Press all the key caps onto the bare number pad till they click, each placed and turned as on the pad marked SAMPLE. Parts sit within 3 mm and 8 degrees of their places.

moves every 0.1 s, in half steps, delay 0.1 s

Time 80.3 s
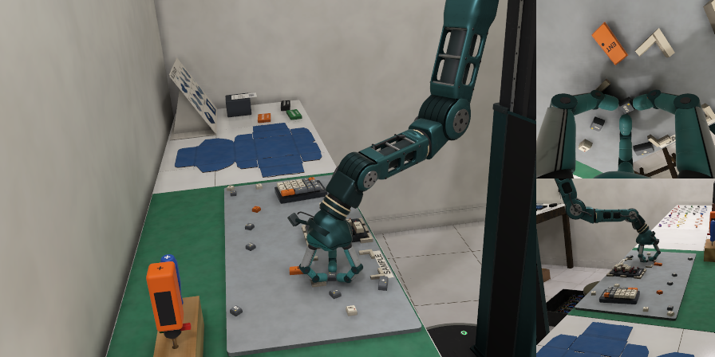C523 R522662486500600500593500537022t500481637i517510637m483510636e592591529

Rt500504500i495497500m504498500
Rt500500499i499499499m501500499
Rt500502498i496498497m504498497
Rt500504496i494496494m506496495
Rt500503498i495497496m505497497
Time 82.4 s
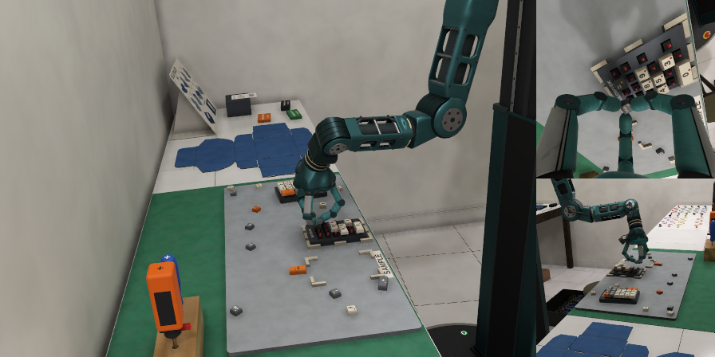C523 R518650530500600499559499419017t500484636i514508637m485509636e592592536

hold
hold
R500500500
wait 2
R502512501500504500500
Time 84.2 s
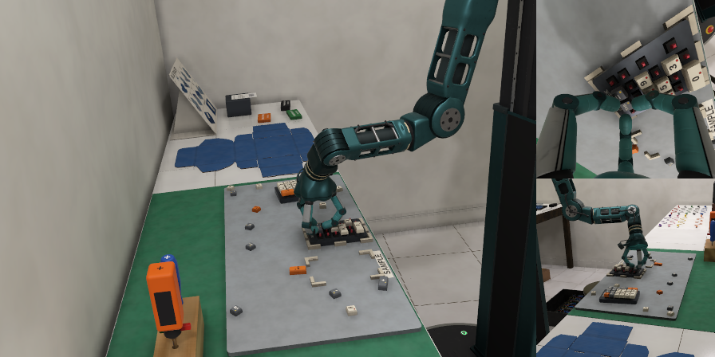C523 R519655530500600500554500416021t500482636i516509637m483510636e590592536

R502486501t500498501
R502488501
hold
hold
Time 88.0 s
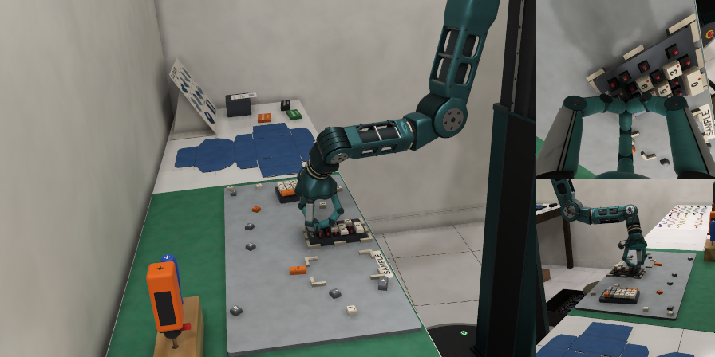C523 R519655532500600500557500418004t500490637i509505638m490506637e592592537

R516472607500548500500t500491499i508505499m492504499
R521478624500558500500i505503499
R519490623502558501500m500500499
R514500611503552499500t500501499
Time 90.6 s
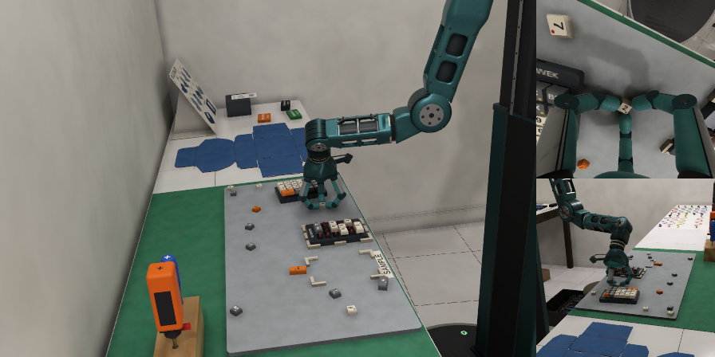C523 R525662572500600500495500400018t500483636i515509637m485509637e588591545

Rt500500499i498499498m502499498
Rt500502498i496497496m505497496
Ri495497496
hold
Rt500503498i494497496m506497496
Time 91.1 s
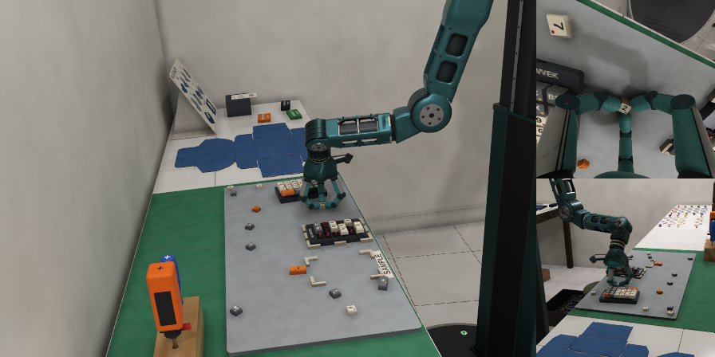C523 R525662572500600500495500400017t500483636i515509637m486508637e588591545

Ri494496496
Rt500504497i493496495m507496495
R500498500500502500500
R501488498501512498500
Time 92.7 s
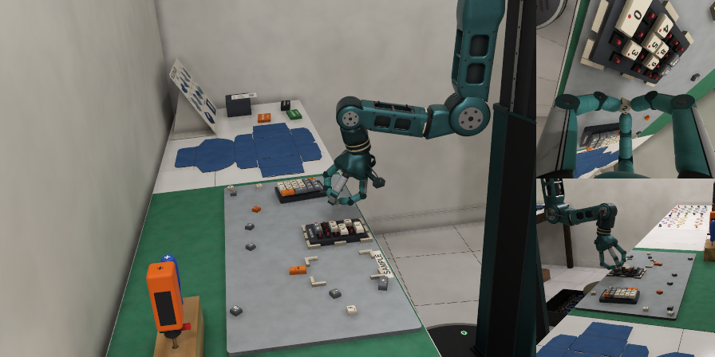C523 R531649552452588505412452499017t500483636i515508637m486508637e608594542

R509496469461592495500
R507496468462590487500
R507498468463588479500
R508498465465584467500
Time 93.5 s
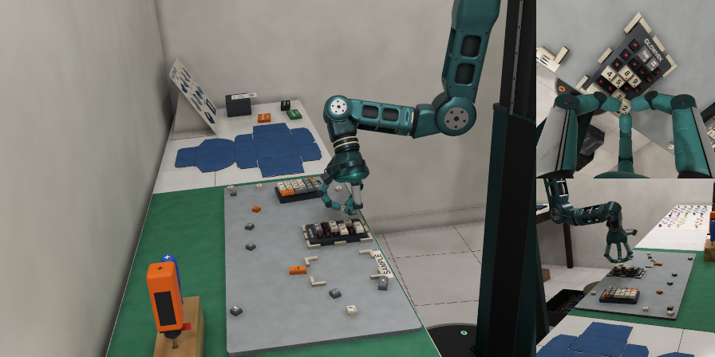C523 R536648536494600503471495596017t500483636i515508637m486508637e601594543

R509512475494532492500
R506508489500520500500
R503504497
R500502500499502502500
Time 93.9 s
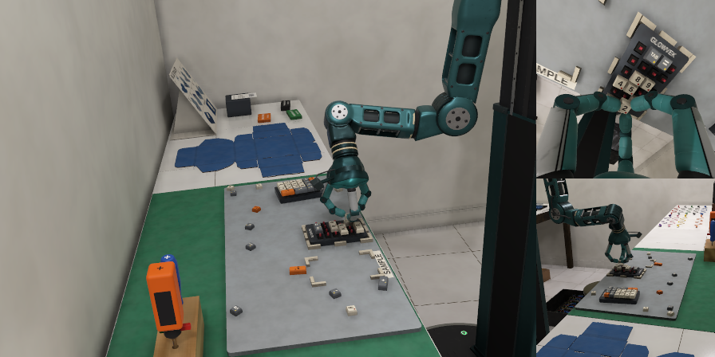C523 R538650532500600500492500600017t500483636i515508637m486508637e601594543

hold
hold
hold
hold
R500510500
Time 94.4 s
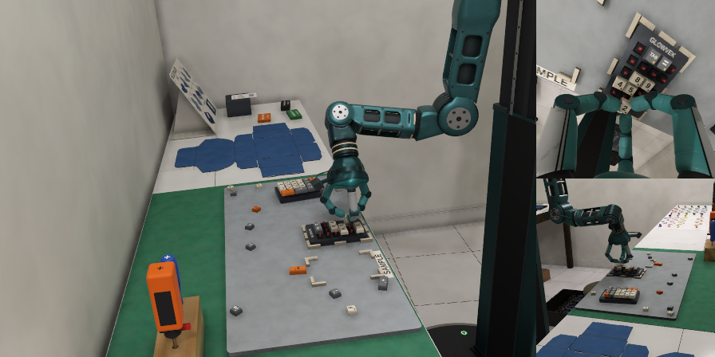C523 R538650532500600500492500600017t500483636i515508637m486508637e602594543

R500520500500498500500
R500524500
R500520500
R500514500
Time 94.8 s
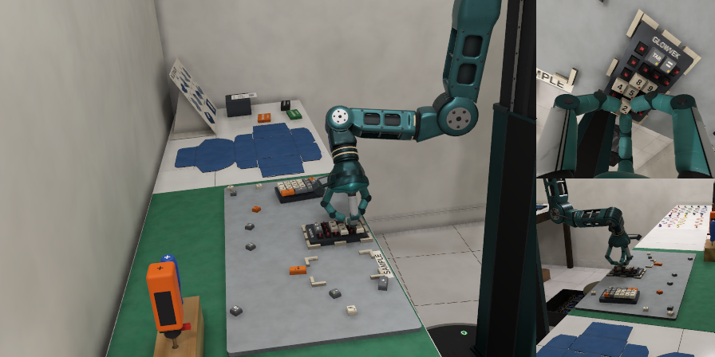C523 R538654532500600500491500600017t500483636i515508637m486508637e602594543

Rt500503499i494496497m506496496
Rt500501500i498499499m502499499
Rt500499500i501500500m499500500
Rt500498500i501501500m499501500
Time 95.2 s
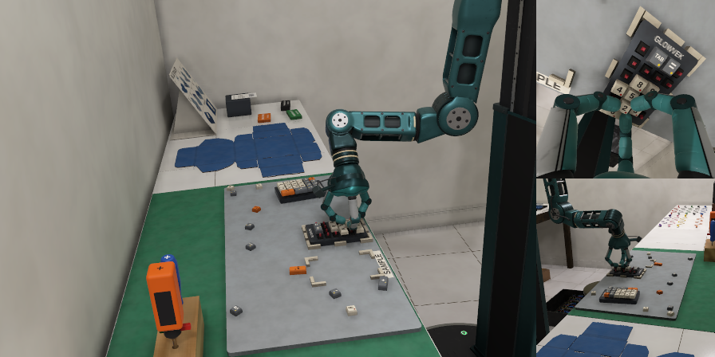C523 R538655532500600500491500600017t500483636i515508637m486508637e602594543

Ri502501500m498501500
hold
R500500500i502501501m498501501
R501494498i502501501m498501501
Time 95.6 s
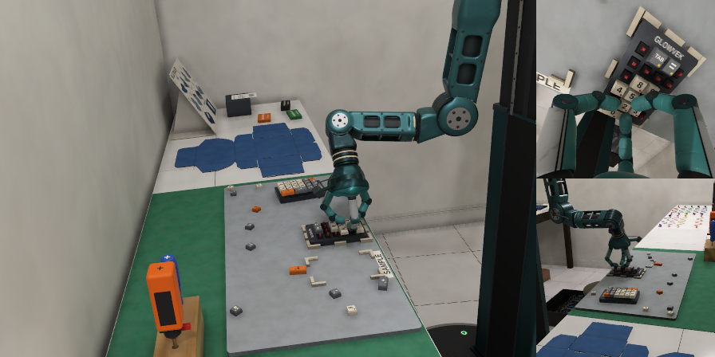C523 R538655532500600500491500600019t500481636i516509636m485509636e602594543

R501486496i502501501m498501501
Rt500499500
hold
R500498500
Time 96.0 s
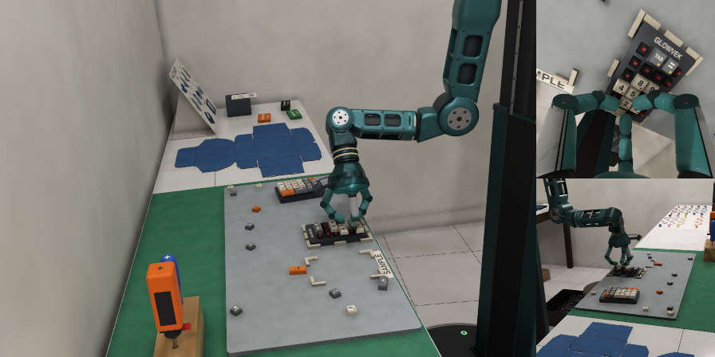C523 R538653531500600500491500600022t500481636i517510637m483510637e602594543

hold
Rt500503500i497498499m503498499
Rt500505500i495497499m505497499
R500502500m505497500
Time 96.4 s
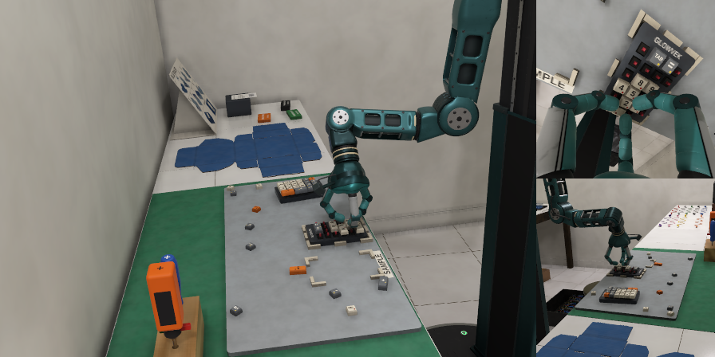C523 R538653531500600500491500600020t500482636i516509637m484509637e602594543

Rt500504500i496498500m504498500
R500502500t500504500i496498500m504498500
R498504499i496498501
R498506499t500500499i499499499m502499499
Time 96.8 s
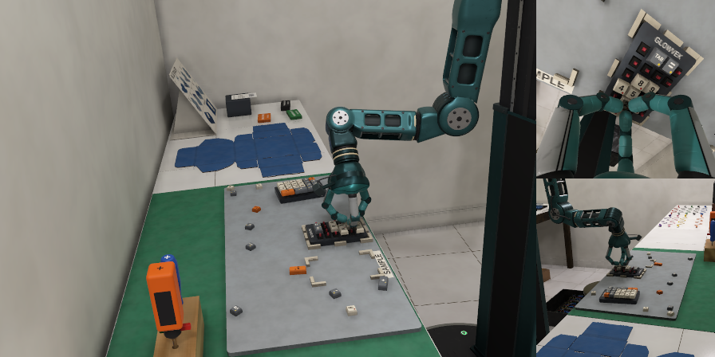C523 R538654531500600500491500600009t500488636i511507636m489506636e602594543

R499506502t500502498i496498497m505497497
R500506500t500500501i499499499m501500499
R500506500t500502500i497498499m503498499
Rt500503499i495497498m504498498
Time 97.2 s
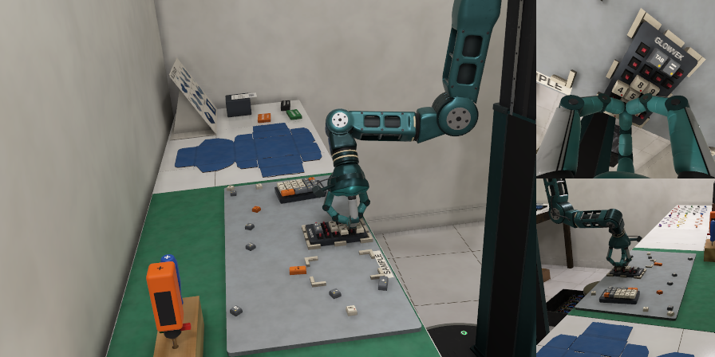C523 R538655531500600500491500600003t500489636i508505635m492504635e602594543

R502502501502506501500t500504497i494497496m505497496
R500502500500512500500t500500501i501501501m498501501
hold
R500502500500504500500
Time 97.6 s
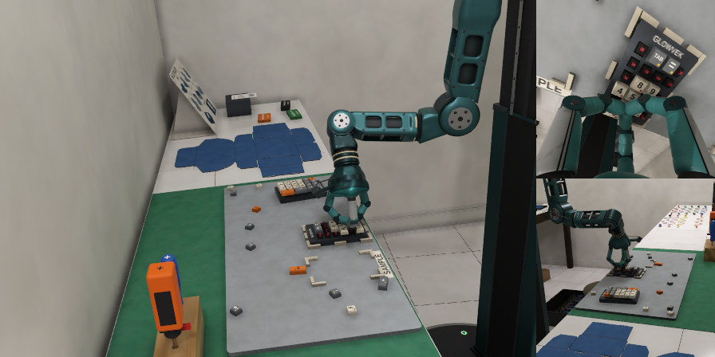C523 R538655531500600500496500600001t500491635i507504635m493504634e603594543

R500504500m499501502
R500506500t500499502i501501502
R500512500m499501502
R500516500i502501502
Rt500498502
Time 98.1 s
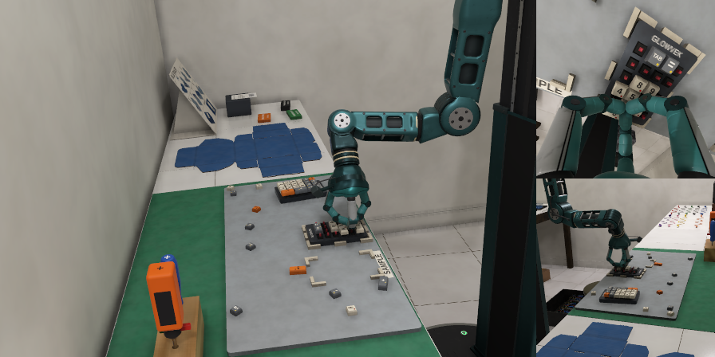C523 R538655531499600500497500600002t500491635i508505635m492505635e603594543

R502514501t500498503i502501503m498501503
hold
hold
R498502487501498498500t500497503i503502503m498501504
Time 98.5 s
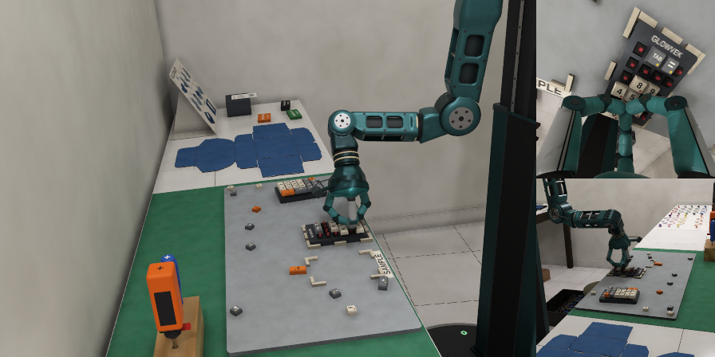C523 R538655531499600500497500600002t500491635i508505635m492505635e603594543

R493490470501494498500t500494503i506503503m494503504
R484482442501490498500t500487503i512507503m488507503
R475478419500484500500t500490499i510506500m489507500
R473478400498480499500t500494498i505503498m494503498
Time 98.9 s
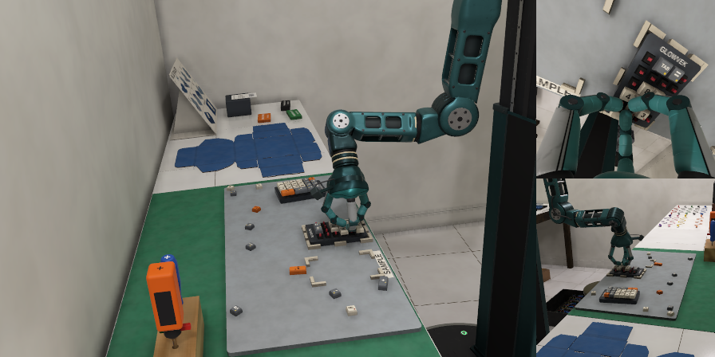C523 R536654526500600501493499600014t500484638i513508638m487508639e601594542

R470482390498478499500t500499498
R470486386498478499500m501499499
R468490385497480501500
R468494385497480501500
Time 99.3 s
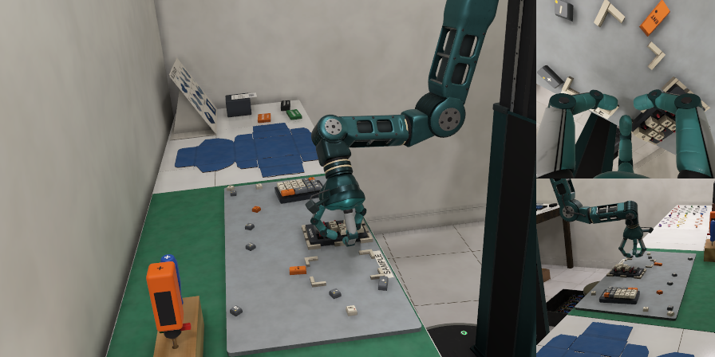C523 R530650504501600501478499598026t500479636i518511636m481511637e590592537

R467498387497480501500
R472504399497482501500
R477508414497486501500
R484512442499490502500
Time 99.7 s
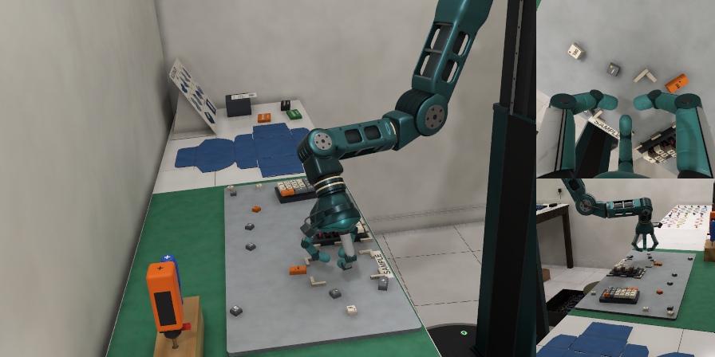C523 R524650481500600501465500594025t500479636i518511636m482510637e577586526

R490512467500494500500
R496510488498496499500
R499504497498498499500
R500502500
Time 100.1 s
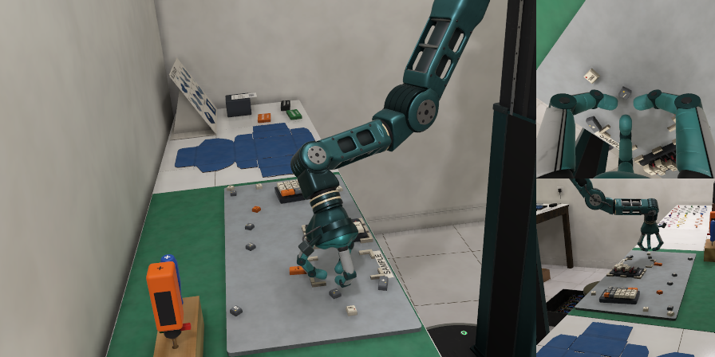C523 R522652472500600501460499592025t500479636i518511636m482510637e571581520

hold
hold
hold
hold
R499520502
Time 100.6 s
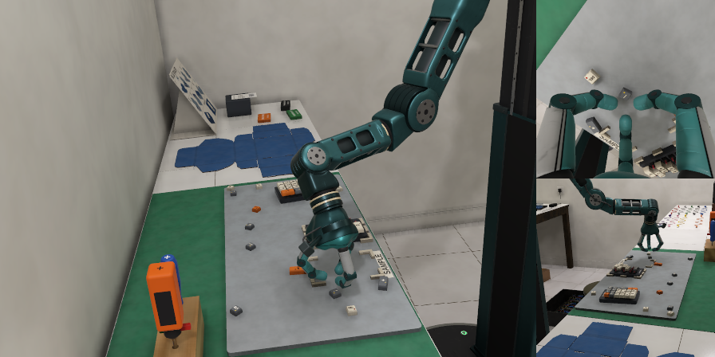C523 R522652472500600500459500591025t500479636i518511636m482510637e571581520

R501540503500502500500
R501544503
R500534500
R500522500
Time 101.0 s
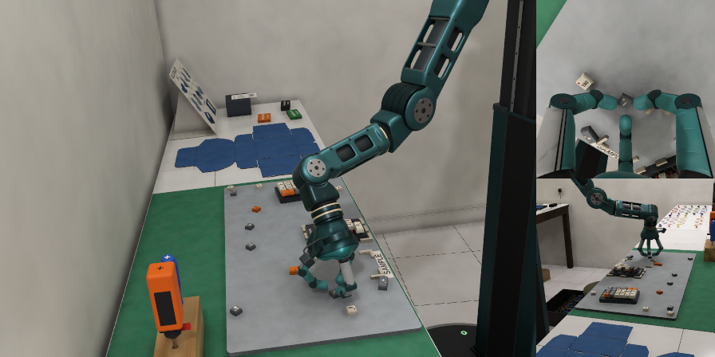C523 R522659472500600500460500592025t500479636i518511636m482510637e569580519

R500512500
hold
hold
hold
Rt500505500i496498500m505497500
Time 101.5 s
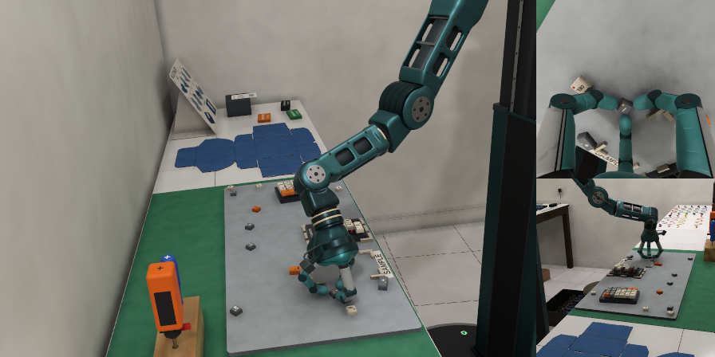C523 R522662472500600500460500592025t500479636i518511636m482510637e568579518

hold
Ri496498500
Rt500504500i496498500m505497500
Rt500500499i498499499m502499498
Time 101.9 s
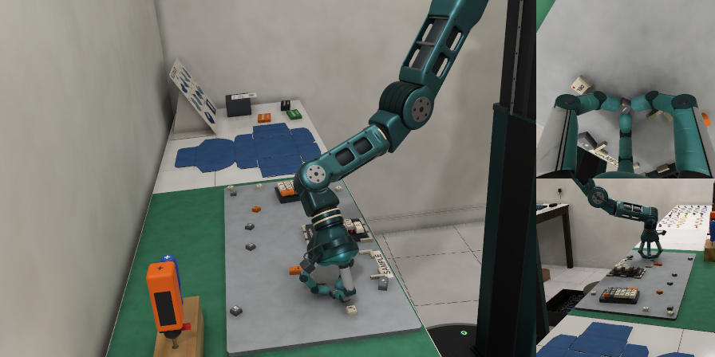C523 R522662472500600500460500592017t500483637i515509637m486508637e568579518

Rt500502498i496498497m505497496
hold
hold
Ri495497496
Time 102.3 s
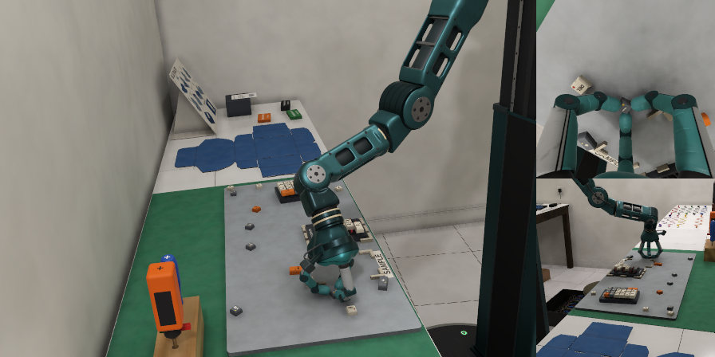C523 R522662472500600500460500592017t500484636i515509636m486508637e568579518

Rt500503498i494497496m506496496
Ri493496496m507496495
R499492502500494500500
R500480506499482497500i493496495
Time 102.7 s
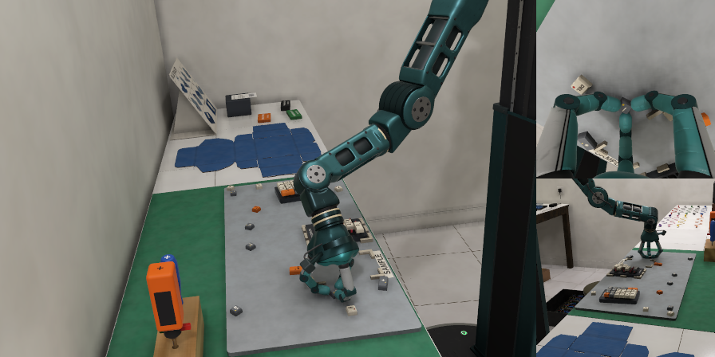C523 R522662472500600500460500592017t500484636i515509636m486508637e568579518

R500468523498462499500
R502460549499440502500
R505460572502422513500
R507466583501410528500
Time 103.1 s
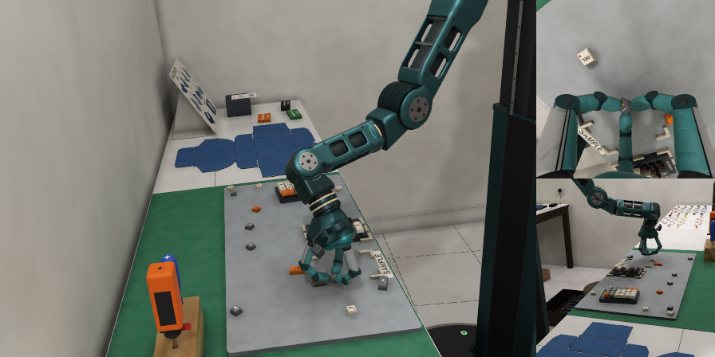C523 R522655479499600499433500574017t500484636i515509636m486508637e568580520

R508476581503404541500
R504484573504406550500
R503490565509406552500
R503494558515406548500
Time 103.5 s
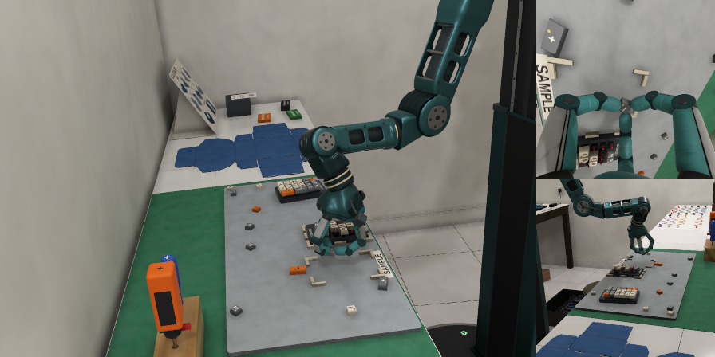C523 R522650495471595490405473517017t500484636i515509636m486508637e580588529

R502494554523404538500
R503496552529404527500
R502496549535404514500
R500496549542406502500
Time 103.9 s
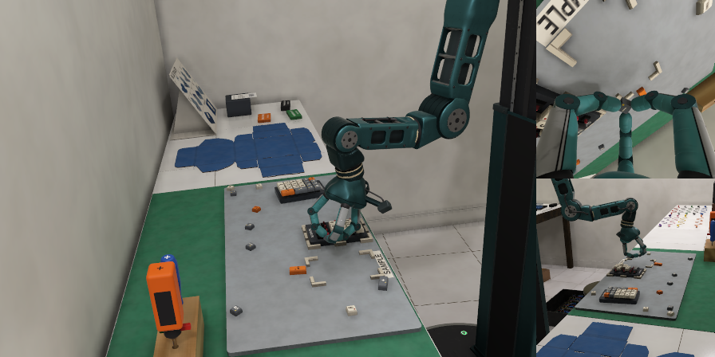C523 R523648506459589479426454451017t500484636i515509636m486508637e593592535

R499496552544408488500
R497498556546412476500
R497500563545420469500
R498502567538432464500
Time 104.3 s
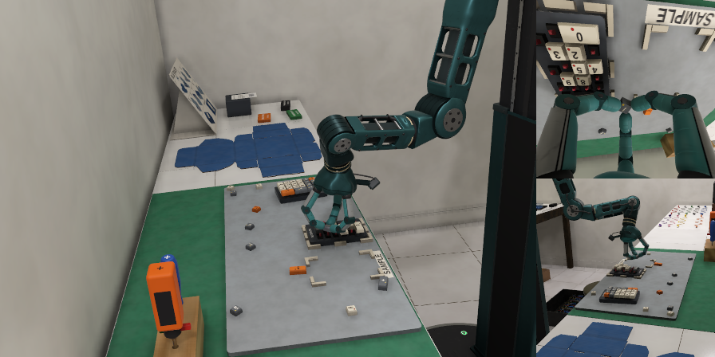C523 R523648517481597487471482406017t500484636i515509636m486508637e590591534

R499506563529446472500
R500510549516460484500
R500510530506474496500
R501508515500488500500
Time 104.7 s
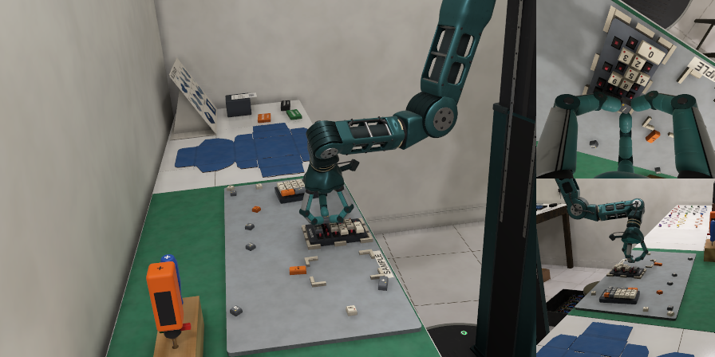C523 R524650529501600500504500400017t500484636i515509636m486508637e586590533

R501504504499496502500
hold
hold
hold
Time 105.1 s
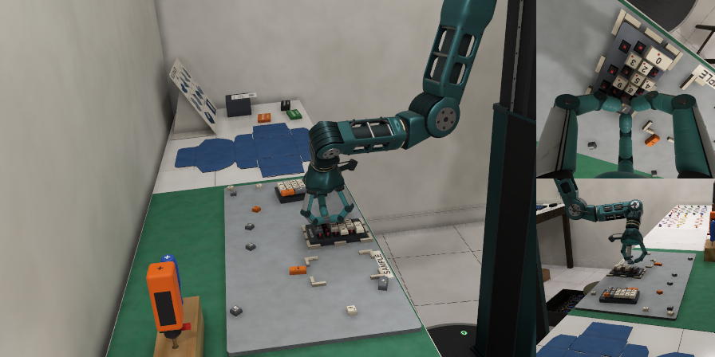C523 R524650530500600500508500400017t500484636i515509636m486508637e587591534

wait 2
R500510500
R498520499
R498524499
R498520499
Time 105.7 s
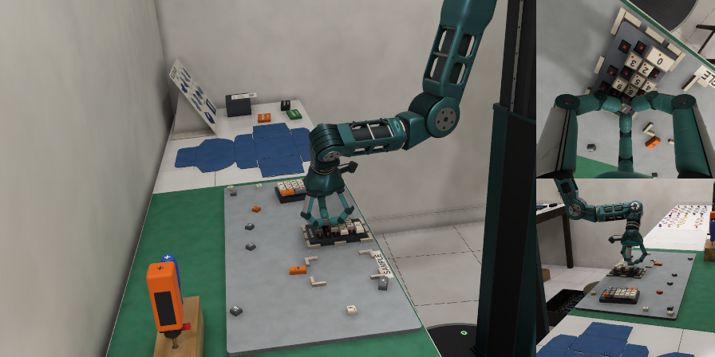C523 R524652530500600500508500400017t500484636i515509636m486508637e587591534

R500512500
R500506500t500502499i494497496m506497496
Rt500501500i498499499m502499499
Rt500499500i501500500m499500500
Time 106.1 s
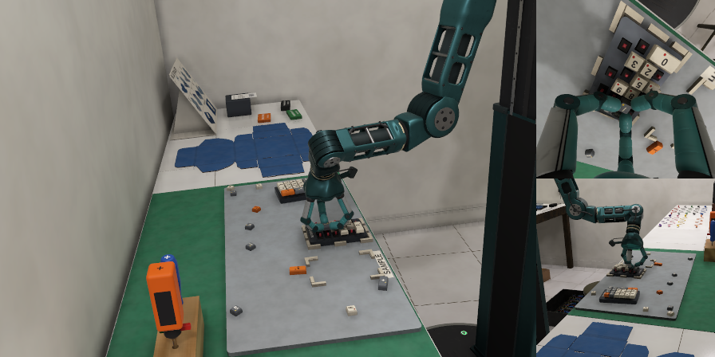C523 R523655530500600500508500400017t500483636i515509636m486508637e587590534

Rt500498500i501501500m499501500
Rt500497500i502501500m498501500
Rt500498500
R500500500m498501501
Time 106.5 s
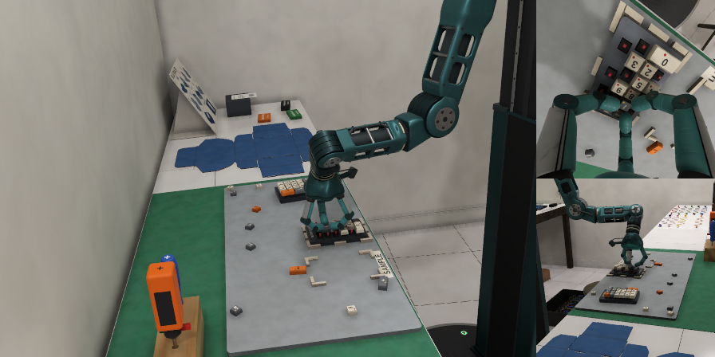C523 R523655530500600500508500400018t500482636i516509636m486508636e587590534

R499492502i502501501m498501501
R499486502
R499488502m498501500
Ri499500500
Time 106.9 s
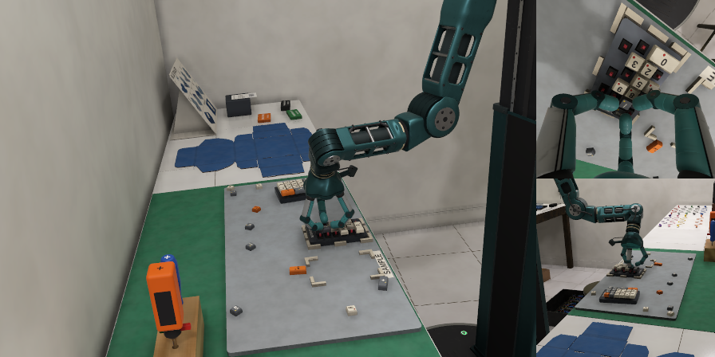C523 R523654530500600500508500400022t500481636i517510637m484509637e587590534

hold
hold
Rt500505500i496497500m504497500
hold
Ri496497500
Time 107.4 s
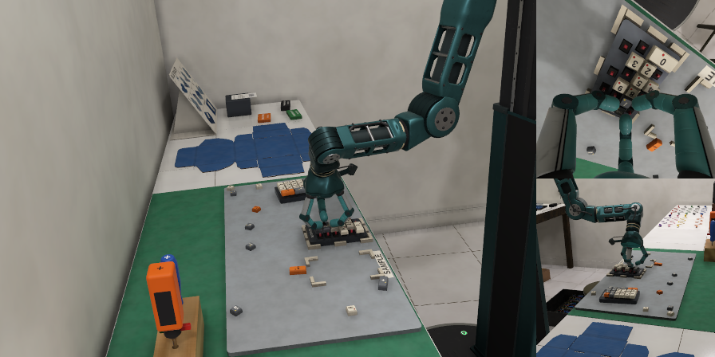C523 R523653530500600500508500400019t500483636i515509637m484509637e587591534

Rt500504501i495497500m505497500
hold
Rt500504500m504498500
Rt500501498i497498498m503498498
